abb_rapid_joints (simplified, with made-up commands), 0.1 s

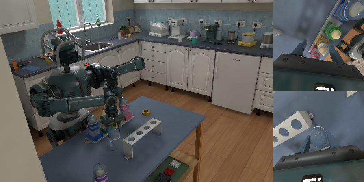R joints 107 21 -102 82 -74 86 73, 512 -78 149, 1 1 -100, -26 -97 -1, 54. L joints 107 35 -86 121 110 -95 -167, 337 98 192, -1 1 -100, -96 -29 1, 76. Torso joints 373. Base. Camera 1288 -745 867, -61 67 -42, 76 65 -6
T_ROB_R: MoveAbsJ [106.7,21.4,-102.3,81.6,-74.1,85.8,73.0], v10, fine, tool0;
T_ROB_R: g_MoveTo 53.6;
T_ROB_L: MoveAbsJ [107.3,35.5,-86.0,120.6,109.9,-95.3,-166.5], v10, fine, tool0;
T_ROB_L: g_MoveTo 75.5;
Set_torso [373.5];
Set_base [0.0,0.0,0.0];

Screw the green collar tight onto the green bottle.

T_ROB_R: MoveAbsJ [108.8,21.5,-100.1,89.2,-72.4,86.9,72.1], v400, fine, tool0;
T_ROB_R: g_MoveTo 50.6;
T_ROB_L: MoveAbsJ [107.5,43.0,-89.0,120.0,108.1,-95.3,-166.6], v300, fine, tool0;
Set_torso [372.3];
